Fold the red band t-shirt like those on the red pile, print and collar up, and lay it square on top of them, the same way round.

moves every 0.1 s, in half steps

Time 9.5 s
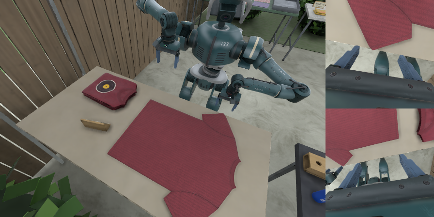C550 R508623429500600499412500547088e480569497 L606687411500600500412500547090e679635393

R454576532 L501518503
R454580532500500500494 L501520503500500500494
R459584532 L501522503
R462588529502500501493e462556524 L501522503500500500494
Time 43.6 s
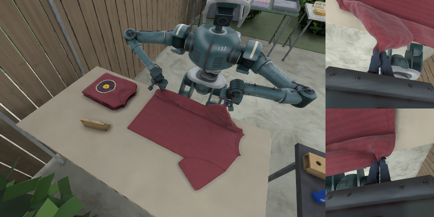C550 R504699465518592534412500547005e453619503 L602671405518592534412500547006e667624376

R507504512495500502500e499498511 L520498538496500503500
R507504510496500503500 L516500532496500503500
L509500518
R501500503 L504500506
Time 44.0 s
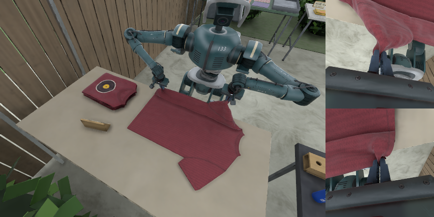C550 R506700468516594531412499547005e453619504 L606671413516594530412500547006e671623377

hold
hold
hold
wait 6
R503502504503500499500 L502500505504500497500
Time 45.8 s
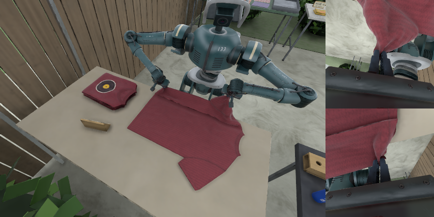C550 R509702474525586546412500547005e453622502 L613672423528581551412500548006e671627378

R509506518514500493500 L519508531515500492500
R508506515513500495500 L519510531514500493500
R509504513511500494500 L518510528512500493500
R507504512510500493500 L514508522510500493500
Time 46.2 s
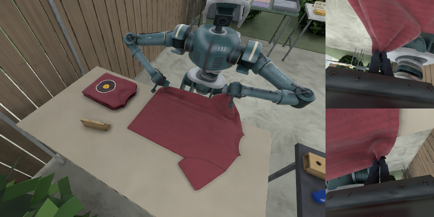C550 R511703478528579554412500547005e453624499 L617674430533573559412500548006e672630379

R504504511507500494500 L511506518509500495500
R502502505 L507504510
hold
L500500500
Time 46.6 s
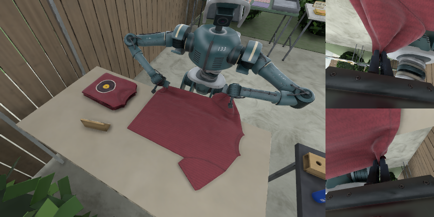C550 R512704479530577556412500547005e453625499 L618675432534570562412500548006e672631379

hold
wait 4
L499500497
R497500496503500499500 L494500489
R497500492505500498500 L488500479
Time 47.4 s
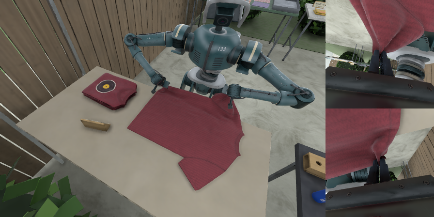C550 R512704479531576557412500547005e453625498 L617675430534570562412500548006e672631379

R496500489505500498500 L483502470
R494498489505500498500 L481502465500498500500
R493498488505500498500 L479502464
R493498486506500496500 L478504461
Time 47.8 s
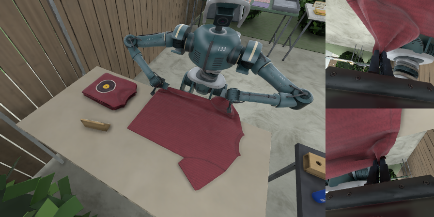C550 R510703476532574560412500547005e453625495 L614675424533570563412500547006e669631378

R492500485506500496500 L477506459
R492500485506500496500 L475506455499500502500
R492498485506500496500 L474508452
R492498483508500497500 L472512452500500500500e471498486
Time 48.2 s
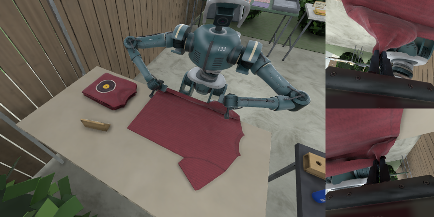C550 R509703473534570563412500547005e454626491 L608677414533571563412499547006e665632375

R491500482509500495500 L473518450
R491500482509500495500 L473522450501500498500
R491498482509500495500 L472524452
R491500482509500495500 L474526452
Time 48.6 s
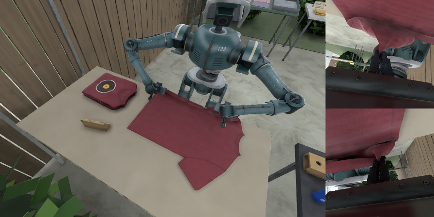C550 R506703469537563568412500547005e454627486 L601682402534570564412500547006e658633373

R491500482509500495500 L476528456503500499500
R492500483509500495500 L478528461506500496500
R492502483509500495500 L480530467506500496500e460506490
R492504483509500495500 L482532467506500496500e463494489
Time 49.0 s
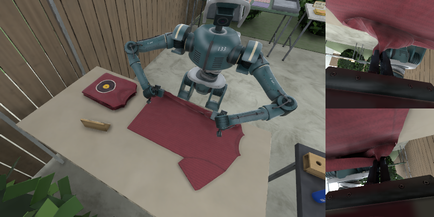C550 R504703465539557573412500547005e456629481 L596688393535566567412500547006e650636371

R492504483509500495500 L483530470506500496500e464498492
R492504485509500495500 L484532473506500496500e463502494
R493504486509500495500 L486534474506500496500e460502495
R493506486509500495500 L488532474e464508497
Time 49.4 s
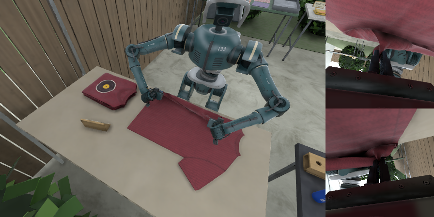C550 R503704462541551576412500548005e457631476 L593694388537561570412500547006e641636369

R494506489508500497500 L489532477503500499500e467516500
R495506491506500496500 L490532480503500499500
R496506489506500496500 L491530482503500499500
R496504489505500498500 L492530485504502497500
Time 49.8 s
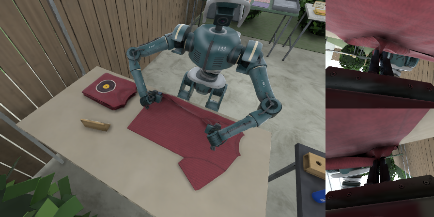C550 R502705459543545579412500548005e459634472 L590702383538559572411500547006e634640370

R495504491505500498500 L493526486
R494504493504500497500 L493522490
L496514494500500500500
hold
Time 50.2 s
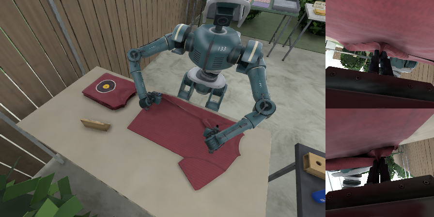C550 R501706458543542580412500548005e460635470 L589706381538557572412500547006e630643371

hold
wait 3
R498502495 L497500496
R495502491 L495502491
R493504488 L493504488
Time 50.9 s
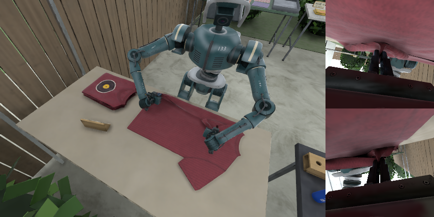C550 R501706457543543580412500548005e460636470 L589706381538558572412500547006e629643371

R492504485500498500500 L493504486497500501500
R492504483 L493504486
R492504483499500502500 L492504485
R493504486 L492502489
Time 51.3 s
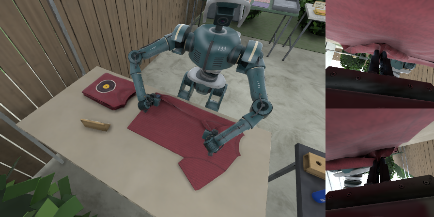C550 R499707454543543580412500547005e462637467 L587707377538559572412500547006e626643371

R495504491 L495502491
R498502495 L498502495
hold
hold
L500500500
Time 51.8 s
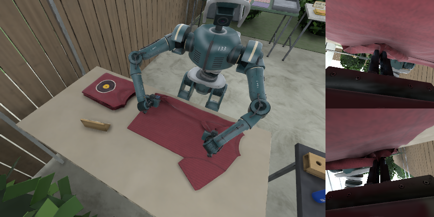C550 R498707452542543580412499547005e462637466 L586707376538559572412500547006e624644371

R500500500498500499509 L500500500500500500508
R497500501
R497500501497500501524 L500500500497500501522
R497502501 L499500497
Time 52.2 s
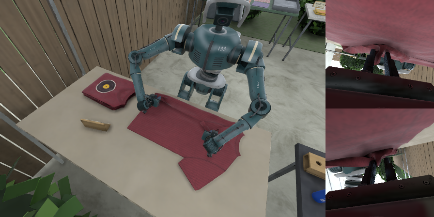C550 R498707452542544579412500547026e462637466 L586707376538559571412500547027e625643371

R496502498500500500520e502492492 L500500496500500500520
R491502496497500501500e501494494 L496500494500500500500
R488502492494500504513 L493500490497500501513
R484502488491500505500 L491498482495500502500
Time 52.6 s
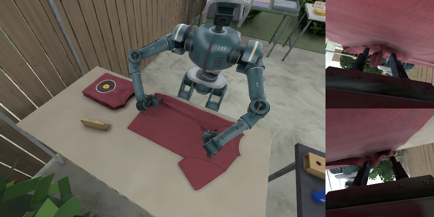C550 R496708452542546578412500547050e462635466 L586707374538560571412500547050e623643371

R481500480489500506500 L487498476495500502500
R478496472486500507500 L485492471493500506500
R478490468482500509500 L482484467488502507500
R478478463477500511500 L481474460482500509500
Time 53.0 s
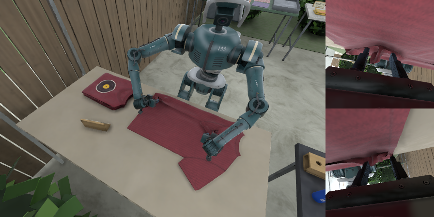C550 R491706445538559571412500547050e461632467 L582705367535567565412500547050e620641371

R477464460474500514500 L477464459477500511500e506458487
R476448458473500516500 L476450456474500514500
R478436457473500516500 L477440459474500514500
R479432459471500515500e487446523 L480436462474500514500
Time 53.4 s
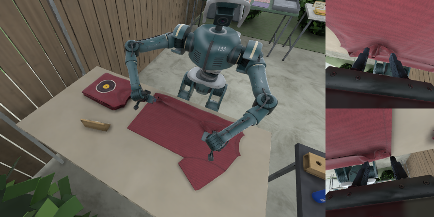C550 R486694435530577557412500547050e458623471 L577693358527582551412500547050e623631368

R478434461474500514500e493448521 L484434468474500514500
R486454474482500509500 L490452480480500510500
R494482489
L496498498
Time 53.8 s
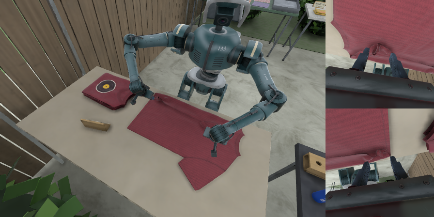C550 R483686431526584548412500547050e457615474 L575685355522589541412500547050e628624367

R500500500500500500500
hold
R500500500500500500494 L502500501500500500494
R506502507497500501500 L507502508499500502500
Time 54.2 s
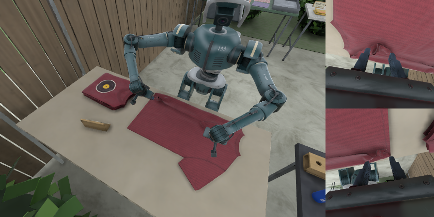C550 R483686431525584548412500547044e457615474 L575685355522589541412500547044e628624367

R513504515495500502490 L513502519496500503490
R521506521494500504500 L521502532
R526508525491500505489 L524502538496500503489
R528512531491500505500 L527506541496500503500
